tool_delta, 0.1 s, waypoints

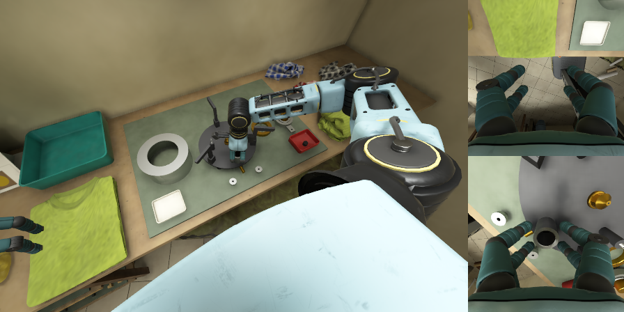R 16 576 354, 0 100 0, 6 0 100, 40, tips 19 -28 131, 19 28 131, -19 28 131, -19 -28 131. L -407 351 12, 2 100 1, 89 -3 46, 62, tips 19 39 131, 19 -39 131, -19 -39 131, -19 39 131. Base. Head -34 59. Camera 664, 0 86 51, 100 0 0

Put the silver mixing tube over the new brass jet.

R500500500500500501476t500513500i500488500m500488500r500512500 L500499500500500500501t500500500i500500500m500500500r500500500 B500500500 E501497
